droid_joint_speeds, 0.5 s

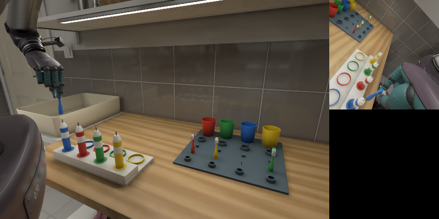R joints -57 51 45 78 137 -105 -12, 182 435 233, -2 -5 -100, 47 -88 4, 0, tips 16 37 124, 16 55 125, 6 46 62, -10 43 56, -22 42 50. Torso joints 763. Base. Camera 196 -241 351, 46 84 -29, 87 -49 -3

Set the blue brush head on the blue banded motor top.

[0.00, 0.02, 0.00, 0.05, -0.06, 0.05, -0.06, 1.00, 0.000, 0.000, 0.000, 0.000, 0.000, 0.000, 0.000, 0.000, 0.000, 0.000, 0.000, 0.000, 0.000, 0.000, 0.000, 0.000, 0.000, 0.000, 0.000]
